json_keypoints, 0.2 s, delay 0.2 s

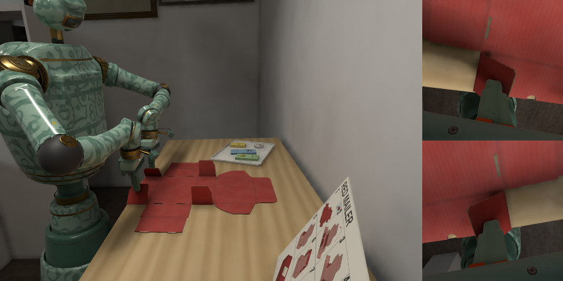R 313 -106 57, 0 9 -100, 2 -100 -9, 0. L 315 85 58, 0 -10 -99, 1 -99 10, 0. Base. Camera 657 -991 490, -8 96 -29, 100 7 -3
{"right": {"points": [313.3, -116.3, 176.5, 312.5, -95.9, 57.8, 312.9, -115.9, 56.1]}, "left": {"points": [315.4, 96.8, 177.7, 315.5, 74.7, 59.3, 315.2, 94.6, 57.3]}, "base": [0.0, 0.0, 0.000]}

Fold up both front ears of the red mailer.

{"right": {"points": [312.0, -100.9, 141.2, 311.3, -72.1, 24.3, 311.7, -91.8, 21.2]}, "left": {"points": [314.3, 80.5, 142.4, 315.0, 50.7, 25.8, 314.8, 70.4, 22.5]}, "base": [0.1, 0.1, 0.000]}
